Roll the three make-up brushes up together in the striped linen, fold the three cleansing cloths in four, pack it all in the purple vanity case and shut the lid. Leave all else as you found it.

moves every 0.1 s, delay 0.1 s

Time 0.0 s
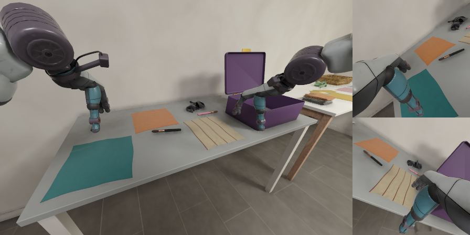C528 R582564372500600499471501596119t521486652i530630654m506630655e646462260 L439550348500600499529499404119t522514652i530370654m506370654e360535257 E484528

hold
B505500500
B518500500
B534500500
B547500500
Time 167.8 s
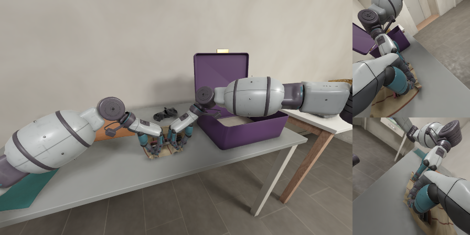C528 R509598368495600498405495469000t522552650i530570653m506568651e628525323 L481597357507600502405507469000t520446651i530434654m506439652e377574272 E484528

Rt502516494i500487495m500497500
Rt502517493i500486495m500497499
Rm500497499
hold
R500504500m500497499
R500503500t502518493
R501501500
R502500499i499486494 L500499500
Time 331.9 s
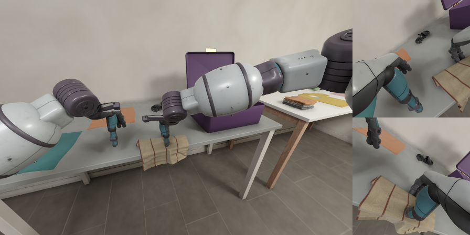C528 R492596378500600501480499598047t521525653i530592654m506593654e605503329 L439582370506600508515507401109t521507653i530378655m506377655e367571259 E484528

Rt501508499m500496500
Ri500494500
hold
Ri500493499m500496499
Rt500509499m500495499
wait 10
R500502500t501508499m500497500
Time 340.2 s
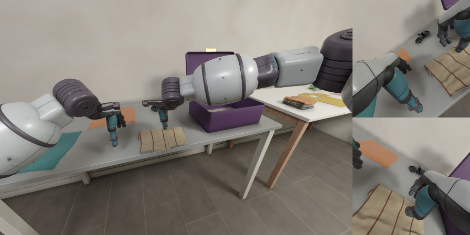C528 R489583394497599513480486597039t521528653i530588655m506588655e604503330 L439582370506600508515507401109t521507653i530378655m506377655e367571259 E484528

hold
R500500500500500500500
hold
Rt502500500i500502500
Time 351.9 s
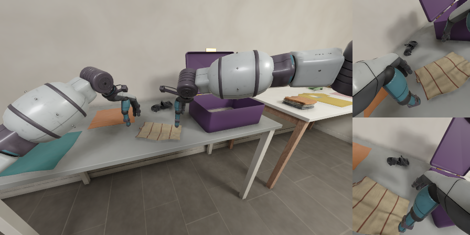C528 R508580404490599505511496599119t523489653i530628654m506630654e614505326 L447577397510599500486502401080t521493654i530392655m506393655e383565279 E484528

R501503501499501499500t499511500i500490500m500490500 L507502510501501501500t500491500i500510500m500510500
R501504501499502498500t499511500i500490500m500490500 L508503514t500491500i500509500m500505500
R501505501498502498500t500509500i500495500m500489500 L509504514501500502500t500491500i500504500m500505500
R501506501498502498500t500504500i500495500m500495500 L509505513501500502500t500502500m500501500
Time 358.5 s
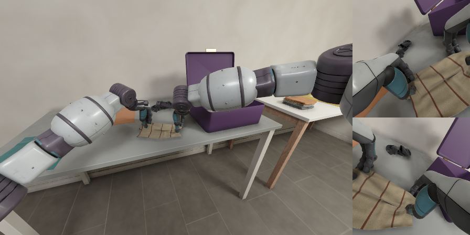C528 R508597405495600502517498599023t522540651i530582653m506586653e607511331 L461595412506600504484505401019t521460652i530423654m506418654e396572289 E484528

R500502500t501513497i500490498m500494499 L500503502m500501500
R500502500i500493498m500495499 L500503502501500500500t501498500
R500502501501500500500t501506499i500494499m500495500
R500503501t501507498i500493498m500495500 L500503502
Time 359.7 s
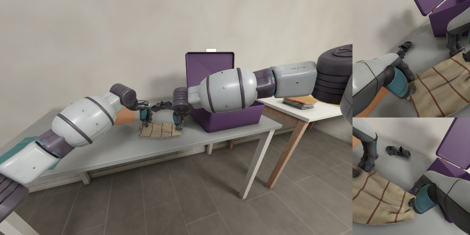C528 R508597405495600506517495598000t522555649i529573653m506570652e607511331 L461594413506600506484507402015t521458652i530425654m506420654e397572289 E484528

Rt502514495m500497499 Li500501500
Rm500497499
R500503501
Rt502514494i500485495
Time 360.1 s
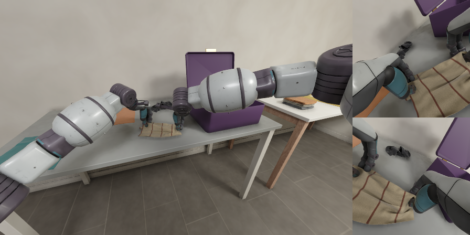C528 R508597405495600505517495598000t522555650i530572654m506568652e607511331 L461594414506600506484507402015t521458652i530425654m506420654e397572289 E484528

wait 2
Rt502515494m501497499
L500501501
Ri499485495 L500500501t500503500i500496500m500497500
Rm500496499 L500500501t500512501i500489501m500492501
L500498501t500516501i500485501m500490500
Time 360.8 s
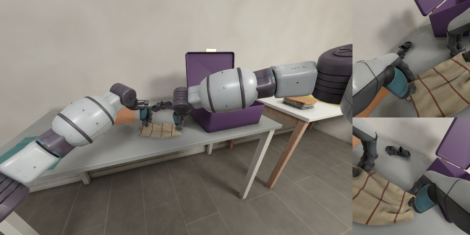C528 R508597405495600505517495598000t522555650i530572654m506568652e608511331 L461594414506600506484507402015t522458652i530425654m506420654e397572289 E484528

Rt502516493i499485494 L500497500t500505501i500496501m500501500
Rm500496498 L500496500t500502500i500498500m500501500
L500497501499500501500t500503500i500497500m500498500
L500496501498500501500t500508500i500492500m500492500
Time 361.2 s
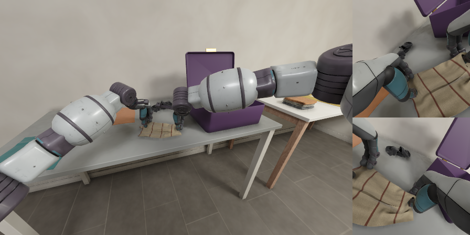C528 R508597405495600505517495598000t522554650i530571654m506568653e608511331 L461593414506600506484507402033t522469653i530415655m506415654e397571289 E484528

L500496501t500511500i500490500m500489500
L499496501498500501500t500511500i500490500m500489500
L498497500t500512500i500489500m500489500
L498498500498499501500t500512500i500489500m500489500
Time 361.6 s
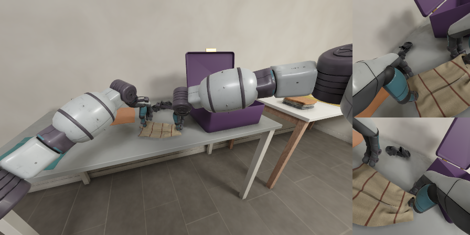C528 R508597405495600506517495598000t522555650i530571654m506568652e608511331 L461591414505600504483504401055t521479653i530404655m506404654e398569291 E484528

L498499500t500512500i500489500m500489500
L499499500i500492500m500492500
L498499500499500500500t500505500
L496500500m500498500
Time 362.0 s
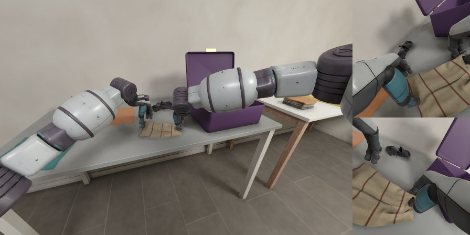C528 R508597405495600506517495598000t522555650i530571654m506568652e608511331 L460590413504600502484502401082t521493653i530391655m506391654e398568291 E484528

L496500499
L495501498
L495500498
hold
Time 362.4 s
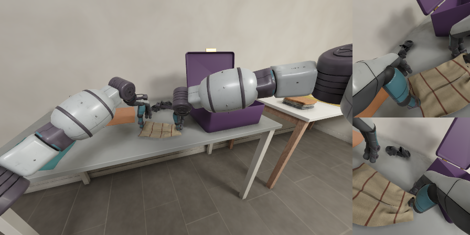C528 R508597405495600506517495598000t522555650i530571654m506568652e608511331 L458590413504600501484502401086t521496653i530389655m506389654e398568291 E484528

hold
hold
L500501501
hold
hold
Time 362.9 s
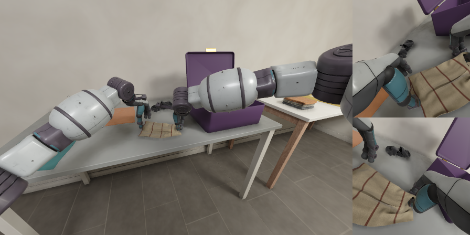C528 R508597405495600506517495598000t522554650i530571654m506568652e608511331 L458590412504600501484502401086t521496653i530389655m506389654e397568290 E484528

L500501501
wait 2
L500501501
L501501502t500501500i500499500m500499500
L501502504
L502502505500499501500i500499500
L502503506
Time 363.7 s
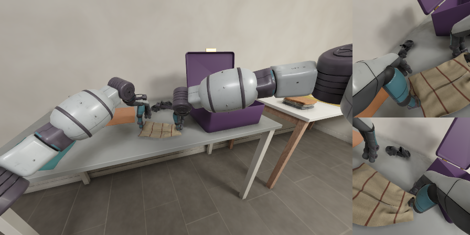C528 R508597405495600506517495598000t522555650i530571654m506568652e608511331 L458590413504600501484502401088t521496653i530389655m506388654e398568291 E484528

L502503506500498500500
L501504505
L501504504500499500500
L500505502
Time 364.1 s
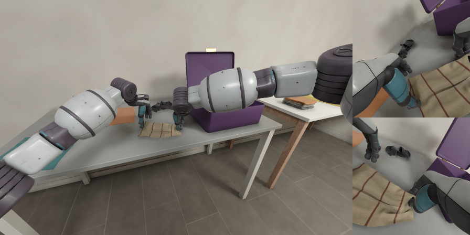C528 R508597405495600506517495598000t522555650i530571654m506568652e608511331 L459591415504600501487502401088t521497653i530388655m506388654e400568292 E484528

L500506501
L500507501
L500507501
L500507501
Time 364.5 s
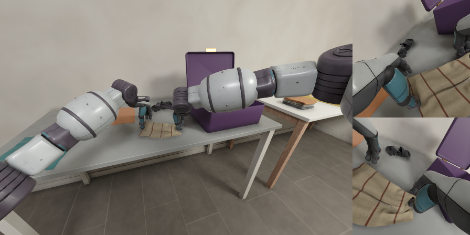C528 R508597405495600506517495598000t522555650i530571654m506568652e608511331 L459593416503600501487501401088t521497653i530388655m506388654e400569292 E484528

L500506501
L500505501
L500503501
hold
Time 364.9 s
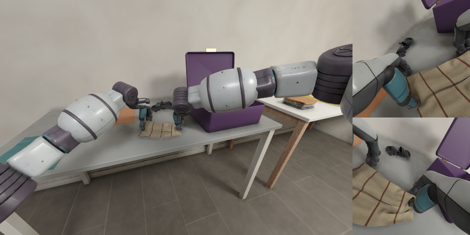C528 R508597405495600506517495598000t522555650i530571654m506568652e608511331 L459596416503600501487502401088t521497653i530388655m506388654e400570292 E484528

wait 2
L500502500
L500503500
hold
L500503501
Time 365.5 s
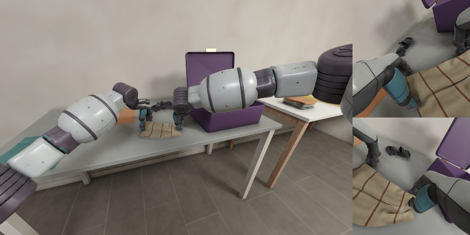C528 R508597405495600506517495598000t522555650i530571654m506568652e608511331 L459596416503600501487502401088t521497653i530388655m506388654e400570292 E484528

L500503501
L500504501t500497500i500502500m500502500
Lt500495500m500501500
Lt500498500i499500500
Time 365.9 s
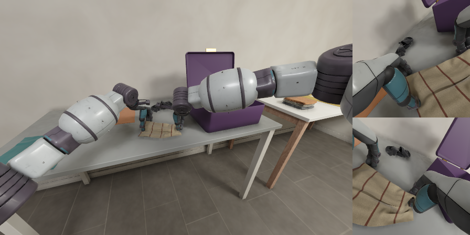C528 R508597405495600506517495598000t522555650i530571654m506568652e608511331 L459597416503600501487501401087t521497653i530389655m506389654e401571292 E484528

Lt500496500i500502500m500503500
L500503501t501493501i500503500m500502500
Lt500498500i501500500m500501500
Lt500497500i500502500m500502500
Lt501492500i500505500m500503500
L499504501t500499500i499500500m500501500
Lt500496500i500501500m500503500
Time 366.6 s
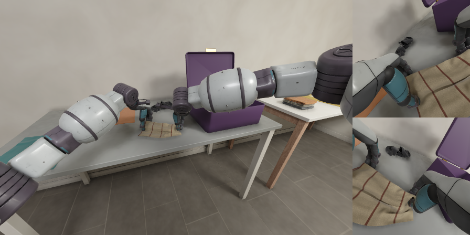C528 R508597405495600506517495598000t522555650i530571654m506568652e608511331 L459597416503600500487501401077t521491653i530394655m506393654e401571292 E484528

Lt500495500i500504500m500505500
L500503501t500493500i500504500m500502500
Lt501483500i500510500m500504500
Lt502474498i500515499m500508499
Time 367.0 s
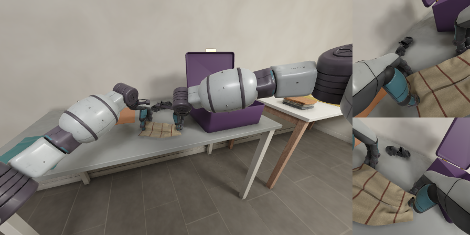C528 R508597405495600506517495598000t522555650i530571654m506568652e608511331 L459597416503600500487501401071t521488653i530397655m506396654e401570292 E484528

Lt502475497i500516498m500509499
Lt501483497i500512498m500510499
Lt500494499
L500502501501500500500t499504501i500498500m500502500
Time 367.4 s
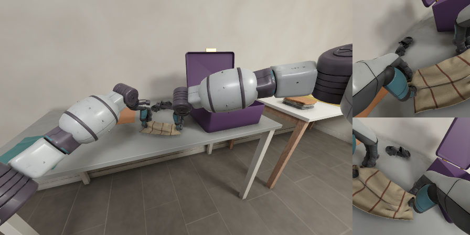C528 R508597405495600506517495598000t522555650i530571654m506568652e608511331 L459597416503600501487501401031t523462650i530415653m506407653e401571292 E484528

Lt499512503i500493502m500499501
Lt498517503i500490502m500497501
Lt499513502i500496501m500500501
Lt499511501
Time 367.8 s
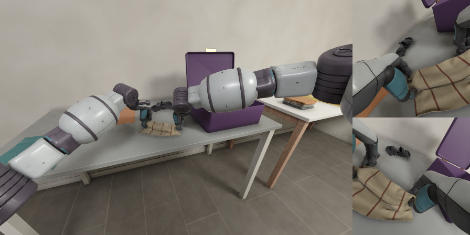C528 R508597405495600506517495598000t522555650i530571654m506568652e608511331 L459597416503600502487502401044t522471653i530407655m506407654e401571292 E484528

Lt500503501i500503500m500502500
Lt500498500i500501500m499500500
L499504501t501491499i500504499m500502499
Lt501483497i500509498m500505499
L500504501501500500500t502475494i500515497m501508498
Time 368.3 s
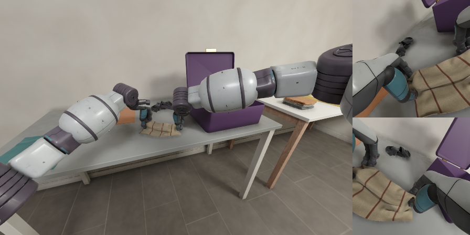C528 R508597405495600506517495598000t522555650i530571654m506568652e608511331 L459597416503600501487502401041t522471653i530411654m506409654e401571292 E484528

L500503501t502478494i500513497m500508498
Lt501485496i500510498m500507499
L500501501t501491498i500507499m500506499
L501502501i500506499m500505500
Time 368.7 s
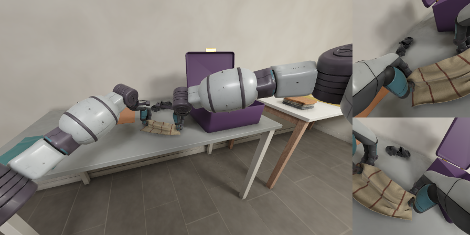C528 R508597405495600506517495598000t522555650i530571654m506568652e608511331 L459598416503600502487503401006t523447647i530424651m506418652e401571291 E484528

L501503501501500499500t501494499i500507499m500505500
Lt501493498i500508498m500504500
L500503500t501493498i500508498m500504499
L500504500t501491497i500509497m500504499
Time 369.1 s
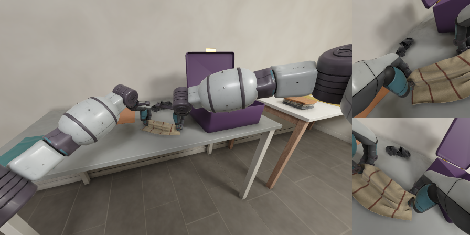C528 R508597405495600506517495598000t522555650i530571654m506568652e608511331 L459598417504600503487504401000t523446648i530426652m506424652e400572291 E484528

Li499510497
L500504501500500500500t501491497m500503500
L500504501501500500500t501490497i499511497
Lm500503500
Lt502489496i500512496
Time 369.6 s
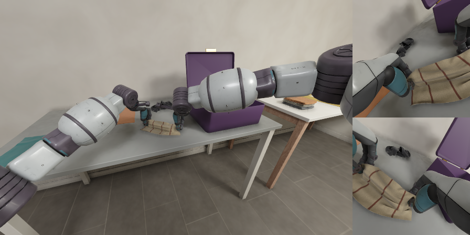C528 R508597405495600506517495598000t522555650i530571654m506568652e608511331 L459598417504600504487505401000t522445648i529427653m506427652e400572291 E484528

Lt502488495i500513496m500503499
hold
L500504501
Lt502487495i500513496
Lm500502500
hold
Lt502486495i500514495
Lm500502499
hold
Lt502486494
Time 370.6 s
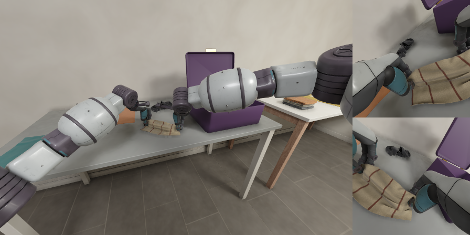C528 R508597405495600506517495598000t522555650i530571654m506568652e608511331 L459597417504600505487506401000t522445650i530427654m506431652e400572291 E484528

Li499515495
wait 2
R500502500 L500503500t502485494m500503499
R500500500 L500501500
R500497500 L499498501
R500494500 L499495500
R500492500 L500492500
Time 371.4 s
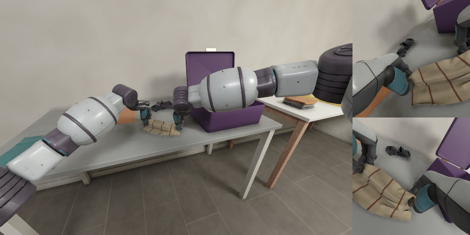C528 R508596405495600505517496599000t522555650i530571654m506568652e608510330 L459597417504600504487505401000t522445650i530427654m506432652e400572290 E484528

R500492500 L500491500t503484494
R500492500 L500492500
R500492500 L500492500i500516494
R500492500 L500492500m501503499
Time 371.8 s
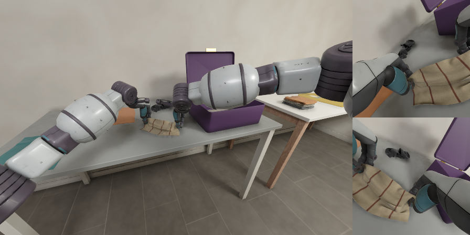C528 R508593405495600505517496598000t522555650i530571654m506568652e608509330 L459593417504600504487505401000t522445650i530427654m506432652e400570291 E484528

R501492500 L500492500
R501493500 L500493500
R500494500 L500493500t502484493
R500496500 L500495500
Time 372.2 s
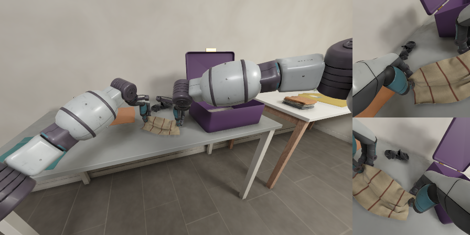C528 R508590405495600505517496598000t522555650i530571654m506568652e609507329 L459590417504600504487505401000t522445650i531427654m506431652e400569292 E484528

R500497500 L500497500
hold
hold
hold
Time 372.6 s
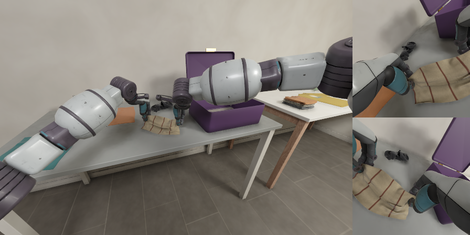C528 R508589405495600505517496599000t522555650i530571654m506568652e609506329 L459589417504600504487505401000t522445650i531427654m506431652e400568292 E484528

hold
R500497501500499500500 L499498500500499500500
R500493502500498500500 L499495499
R501489504500497500500 L500492499500498500500
R501488505500496501500 L500491499500497500500
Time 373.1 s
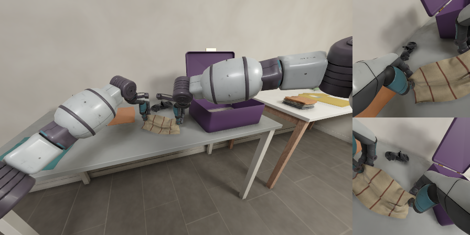C528 R508587405495600505515496599000t522555650i530571654m506568652e609506329 L459588417504600504488505401000t522445650i531427654m506431652e400568292 E484528

R501488505500496501500 L499490499499497500500
R501489506500496501500 L499490499499497499500
R501489507500496501500 L499490500
R501489507500496500500 L498491500500498500500
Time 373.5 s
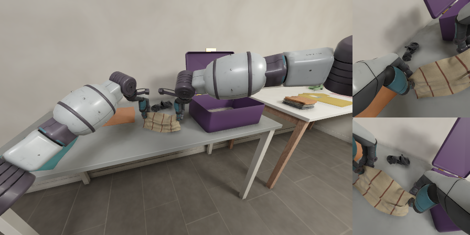C528 R508582408494600504509496600000t522555650i530571654m506568652e611505327 L458584416505600504493504400000t522445650i531427654m506431652e400566293 E484528

R500490507500495500500 L498491500499497500500
R500490508500495501500 L499491499499497500500
R500491509500494501500e504504499 L499491500500496499500e499492501
R500492510500494501500 L499490500500494499500
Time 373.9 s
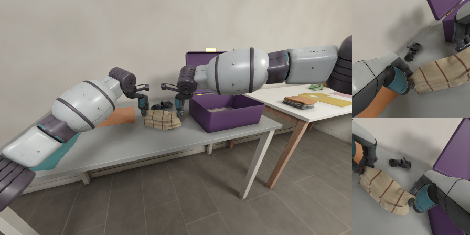C528 R508578411493600504502497600000t522555650i530571654m506568652e612504327 L458580416505600503496503400000t522445650i531427654m506431652e401564293 E484528

R500493511500494501500 L498490500500493499500
R499493511500494501500 L498491500500493500500
R499494511500495501500 L498492501500494500500
R499495510501496501500 L498493501500495500500
